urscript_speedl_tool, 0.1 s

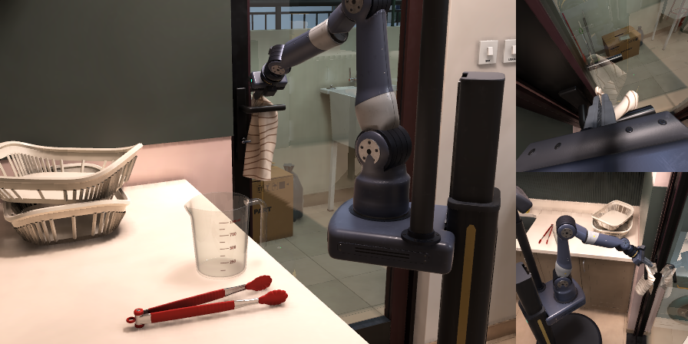R -1 288 1890, -30 58 76, 93 0 36, 3. Camera 520, 0 28 96, 100 1 0

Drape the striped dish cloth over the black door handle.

speedl(in_tool([-0.129, -0.015, -0.081, 0.04, -0.15, -0.01]), a=5)
rq_move(255)
